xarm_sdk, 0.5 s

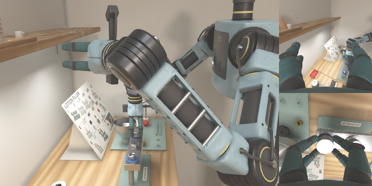R 420 -105 141, 0 0 -100, -12 99 0, 30, tips 19 -23 130, 19 23 131, -19 23 130, -19 -23 130. L 461 310 532, 48 -87 -10, -87 -48 -9, 112, tips 19 66 131, 19 -66 131, -19 -66 131, -19 66 131. Base. Camera 323 864 619, 8 -95 -30, -100 -7 -3
right.set_servo_cartesian([419.8, -104.6, 141.4, -179.8, 0.2, -173.1])
right.set_gripper_position(230)
right.move_thumb(19.1, -23.4, 130.2)
right.move_index(18.6, 23.0, 130.6)
right.move_middle(-18.6, 23.1, 130.3)
right.move_ring(-18.6, -22.9, 130.1)
left.set_servo_cartesian([461.1, 309.9, 532.4, -138.4, -82.1, -102.8])
left.set_gripper_position(850)
left.move_thumb(18.6, 66.1, 131.0)
left.move_index(18.6, -66.1, 131.0)
left.move_middle(-18.6, -66.1, 131.0)
left.move_ring(-18.6, 66.2, 131.0)
base.move(0.0, 0.0, 0.0)

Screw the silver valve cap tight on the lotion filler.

right.set_servo_cartesian([419.6, -104.9, 141.8, -179.7, 0.1, -119.2])
right.set_gripper_position(256)
right.move_thumb(19.1, -24.8, 131.2)
right.move_index(18.6, 24.5, 131.6)
right.move_middle(-18.6, 24.1, 131.2)
right.move_ring(-18.6, -24.1, 130.5)
left.set_servo_cartesian([461.1, 310.0, 532.4, -138.1, -82.0, -103.1])
base.move(-0.1, 0.0, 0.0)
